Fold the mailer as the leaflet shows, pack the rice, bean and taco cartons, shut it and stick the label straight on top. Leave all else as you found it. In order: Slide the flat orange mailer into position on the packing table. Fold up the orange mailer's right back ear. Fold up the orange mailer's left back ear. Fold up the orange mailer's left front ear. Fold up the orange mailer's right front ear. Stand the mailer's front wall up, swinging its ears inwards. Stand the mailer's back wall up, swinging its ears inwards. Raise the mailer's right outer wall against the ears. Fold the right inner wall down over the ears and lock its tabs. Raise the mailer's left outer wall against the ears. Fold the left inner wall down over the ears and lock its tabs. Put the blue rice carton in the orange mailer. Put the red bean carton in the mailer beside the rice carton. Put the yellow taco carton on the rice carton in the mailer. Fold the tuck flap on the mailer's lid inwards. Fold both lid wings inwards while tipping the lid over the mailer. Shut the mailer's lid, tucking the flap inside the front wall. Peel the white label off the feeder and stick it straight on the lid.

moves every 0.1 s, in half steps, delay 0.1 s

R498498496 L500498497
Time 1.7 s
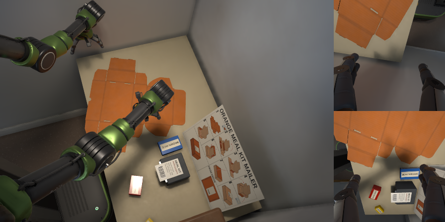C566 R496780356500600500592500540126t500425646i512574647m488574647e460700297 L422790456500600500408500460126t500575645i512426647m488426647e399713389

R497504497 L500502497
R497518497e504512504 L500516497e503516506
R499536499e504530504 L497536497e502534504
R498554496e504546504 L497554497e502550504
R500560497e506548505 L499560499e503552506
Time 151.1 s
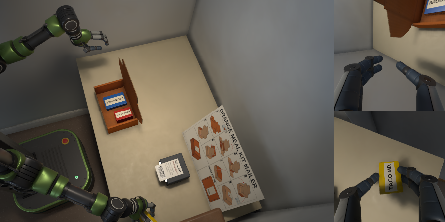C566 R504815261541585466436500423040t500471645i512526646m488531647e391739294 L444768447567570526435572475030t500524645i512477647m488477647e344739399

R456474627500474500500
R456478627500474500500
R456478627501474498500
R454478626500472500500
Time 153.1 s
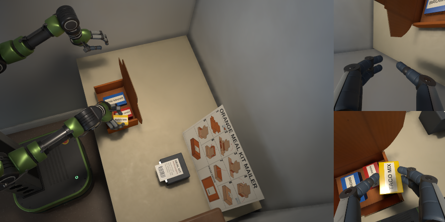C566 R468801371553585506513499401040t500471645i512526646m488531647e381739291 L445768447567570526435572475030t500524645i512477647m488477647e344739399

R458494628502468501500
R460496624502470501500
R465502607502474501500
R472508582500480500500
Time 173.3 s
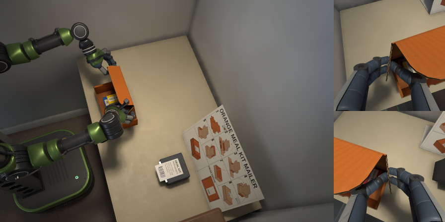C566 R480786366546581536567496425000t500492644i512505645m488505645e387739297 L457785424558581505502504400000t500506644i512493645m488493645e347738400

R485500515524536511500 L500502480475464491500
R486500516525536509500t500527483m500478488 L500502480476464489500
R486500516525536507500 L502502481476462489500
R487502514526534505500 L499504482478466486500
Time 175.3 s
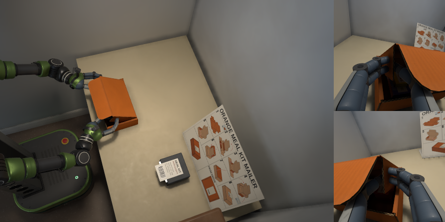C566 R464801364579515560558515420000t500490645i512505645m488505645e372738290 L444801414598515510512484402001t500510645i512492645m488492645e332738392

Lt500504499i500497500m500496500
Rt500529481i500479489 Lt500511500i500489501m500488501
Lt500510501i500487501m500486501
Li500487501m500486501
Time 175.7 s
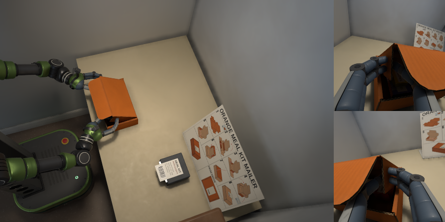C566 R464801364578515560558515420000t500490645i512505645m488505645e373738290 L444801414598515509511485402017t500517645i512484646m488483646e332738392

Li500496501m500491501
R497500501 Li500501500m500500501
Li500503500m500504500
Lm500505500
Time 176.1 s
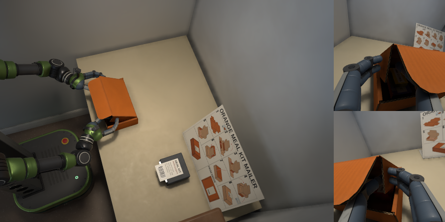C566 R464801364578515560559515420000t500490645i512504644m488505645e373738290 L444801414599515509511485402029t500522645i512477646m488475647e333738392

hold
hold
L477494492
L457492489
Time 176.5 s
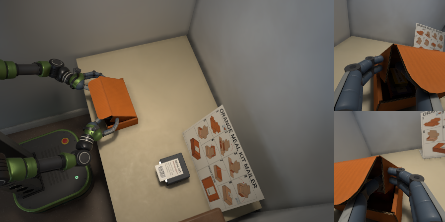C566 R464801364578515560559515420000t500490645i512504644m488505645e373738290 L444801414599515509511485402026t500522645i512479646m488478647e332738392

L441490500
Rt500530480i500480490m500480490 L442488518502502501500
L460482541512508508500
L479478556523514517500t500501500i500499500
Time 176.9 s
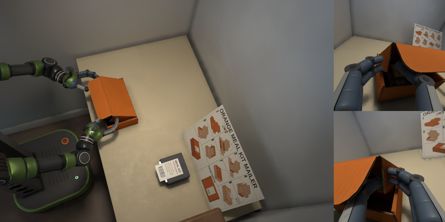C566 R464801364578515561559515420000t500490645i512504645m488505645e373738290 L434799416598516508510487401026t500522645i512479646m488478647e327737386

L502468558531518523500
L519460550534520526500t500502500m500499500
L531450538536520527500t500501500
L537446530536520527500t500502500i500498500m500498500
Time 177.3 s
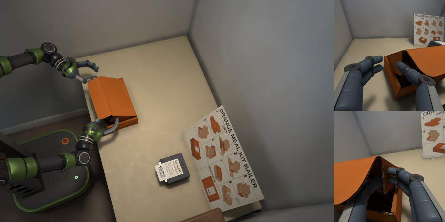C566 R464801364578515561559515420000t500490645i512504645m488505645e373738290 L436793424596529501499506400029t500523645i512478646m488478647e330738386

L540444518537520525500t500502500m500498500
L539444506535520524500t500504500i500496500m500496500
L539444496535522524500t500503500m500497500
L538446489534522526500t500504500i500496500m500496500
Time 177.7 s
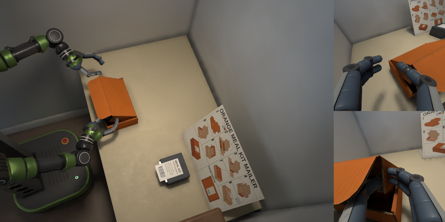C566 R464801364578515561559515420000t500490645i512504645m488505645e373738290 L443784426590543497484526405035t500527645i512475646m488474647e332738389

L538450484536522527500i500497500
L537454477536520527500t500504500i500496500m500496500
L537464466537520525500
L536474455535520524500t500503500i500496500m500496500
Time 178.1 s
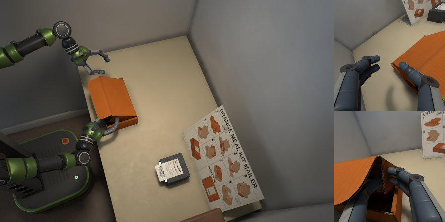C566 R464801364578515561559515420000t500490645i512504645m488505645e373738290 L450777423582558497468542415043t500531646i512471647m488470647e336739394

Rt500530479i500481490 L535482448534522526500t500503500i500496500
L536484444534522526500t500504500i500496500m500496500
L537488442536522527500t500504500i500496500m500496500
L535490441536522527500t500504500m500496500
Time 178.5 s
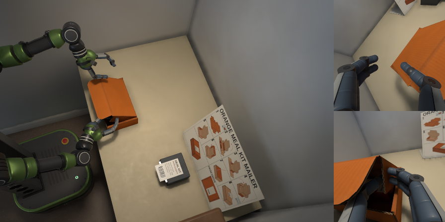C566 R464801364578515561559515420000t500490644i512504645m488505645e373738290 L456775414571570501451552430052t500535645i512466646m488466647e344739398

L535494441534522526500t500503500i500496500m500496500
L533496442534520526500t500504500i500496500m500496500
L533498440535520524500i500496500m500496500
L533502442537520525500t500503500
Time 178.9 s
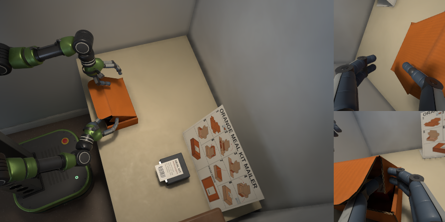C566 R464801364578515561559515420000t500490644i512504645m488505645e373738290 L462774404560579509435555448060t500539645i512462646m488462647e355737398

L530512443534522526500
L527520449532520526500
Rt500531479i500482491m500481491 L516518465523514517500
L506510481
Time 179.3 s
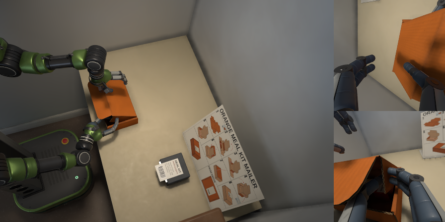C566 R464801364578515561559515420000t500490644i512504645m488505645e372738290 L466777395550585518422553467063t500541645i512461646m488461647e367735395

hold
hold
hold
L491508500498500504500
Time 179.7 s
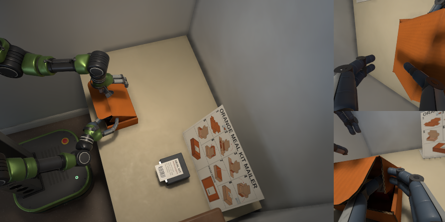C566 R464801364578515561559515420000t500490644i512504645m488505645e372738290 L466778395550585519421553469063t500541645i512461646m488461647e367735395

L486518498497500507500
L480526495496500509500
Rt500524485i500486494m500485494 L480528495496500509500
Rt500509496i500495498m500495498 L484520497
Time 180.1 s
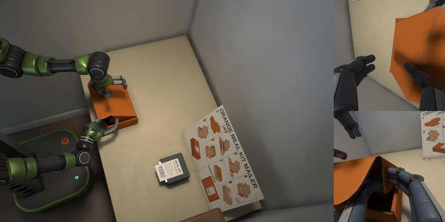C566 R464801364578515561559515420000t500490645i512504645m488505645e372738290 L464781394546587518419549468063t500541645i512461646m488461647e367735395

Rt500499500i500501500m500501500
Rt500498500i500502500m500502500
Rt500497499i500503500m500503500
Rt500497499i500504500m500504500
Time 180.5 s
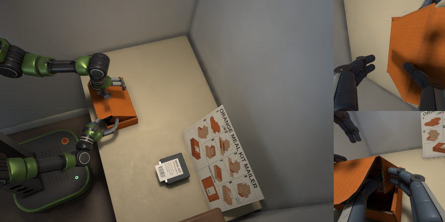C566 R464802364578515561559515421003t500487645i512506645m488508645e373738290 L463783394545588517418548468062t500540645i512461646m488461647e367735395

Rt500490500i500515501m500514501 Lt500502500
Rt500492501i500516501m500515501
Ri500511501m500513501
Ri500504501m500504501
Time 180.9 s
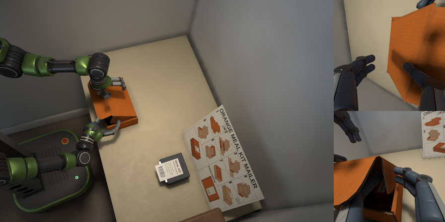C566 R464802365578515561559515421026t500479645i512521646m488522646e373738290 L463783394545588517418548468062t500540645i512461646m488461647e367735395

R495498498m500499501 Lt500503500
R478494490m500498500
R463490479
R458490461
